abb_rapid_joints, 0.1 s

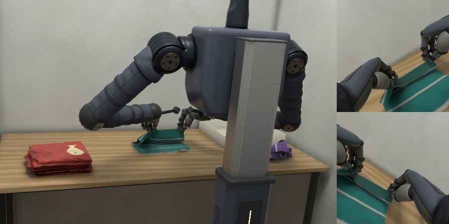R joints 25 29 -61 107 -17 -52 72, 533 -30 90, 40 23 -89, 89 12 44, 0, tips 15 38 126, 22 52 126, 3 53 126, -13 47 122, -27 49 109. L joints 24 41 -62 112 -18 -50 83, 523 104 90, 42 -23 -88, -90 5 -44, 0, tips 15 -39 126, 21 -53 126, 3 -50 127, -12 -47 122, -28 -49 109. Torso joints 760. Base. Camera -1134 630 610, 91 -32 -24, -32 -95 7
T_ROB_R: MoveAbsJ [24.6,28.5,-60.9,106.6,-17.2,-52.0,72.1], vmax, fine, tool0;
T_ROB_R: g_MoveTo 0.0;
T_ROB_R: Set_thumb [15.0,38.3,125.8];
T_ROB_R: Set_index [22.1,51.8,126.1];
T_ROB_R: Set_middle [3.3,52.9,126.2];
T_ROB_R: Set_ring [-12.7,46.8,121.6];
T_ROB_R: Set_little [-27.2,49.0,109.2];
T_ROB_L: MoveAbsJ [23.9,41.0,-61.8,112.0,-18.1,-49.7,82.6], vmax, fine, tool0;
T_ROB_L: g_MoveTo 0.0;
T_ROB_L: Set_thumb [14.8,-39.0,125.8];
T_ROB_L: Set_index [21.2,-53.4,126.1];
T_ROB_L: Set_middle [3.5,-49.7,126.7];
T_ROB_L: Set_ring [-12.3,-47.3,121.9];
T_ROB_L: Set_little [-28.0,-48.7,109.1];
Set_torso [759.7];
Set_base [0.0,0.0,0.0];

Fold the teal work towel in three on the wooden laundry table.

T_ROB_R: MoveAbsJ [20.2,28.6,-60.5,107.0,-24.8,-49.8,75.1], vmax, fine, tool0;
T_ROB_R: Set_thumb [16.0,56.7,119.6];
T_ROB_R: Set_index [20.4,40.9,122.1];
T_ROB_R: Set_middle [4.0,47.1,123.5];
T_ROB_R: Set_ring [-12.7,46.7,121.6];
T_ROB_R: Set_little [-27.1,49.7,109.2];
T_ROB_L: MoveAbsJ [19.0,40.6,-61.0,112.0,-26.5,-48.2,86.1], vmax, fine, tool0;
T_ROB_L: Set_thumb [15.9,-57.7,119.2];
T_ROB_L: Set_index [20.5,-44.1,123.2];
T_ROB_L: Set_middle [4.0,-43.5,123.9];
T_ROB_L: Set_ring [-12.3,-47.2,121.9];
T_ROB_L: Set_little [-27.9,-48.7,109.1];
Set_base [-0.1,0.0,0.0];
